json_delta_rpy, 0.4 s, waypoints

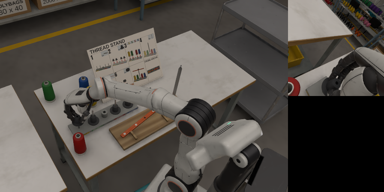R 615 30 858, 0 3 -100, 98 18 1, 21, tips 21 45 176, 34 88 178, 9 87 178, -14 61 79, -31 60 72. Base. Camera -15 523 1890, 34 -58 -74, -81 -58 8

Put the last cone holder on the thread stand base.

{"arm": {"position": {"x": -0.8, "y": -1.1, "z": -45.7}, "rotation": {"roll": -1.3, "pitch": -0.1, "yaw": -0.1}, "grip": 0.05, "thumb": {"thumb_x": 1.1, "thumb_y": 14.7, "thumb_z": -4.0}, "index": {"index_x": -2.0, "index_y": -8.9, "index_z": -3.0}, "middle": {"middle_x": -0.3, "middle_y": -7.0, "middle_z": -2.7}, "ring": {"ring_x": -0.1, "ring_y": -0.3, "ring_z": 0.1}, "little": {"little_x": 0.8, "little_y": -0.3, "little_z": 0.6}}, "base": {"forward": 0.3, "left": -1.1, "turn_left": 0.0}}
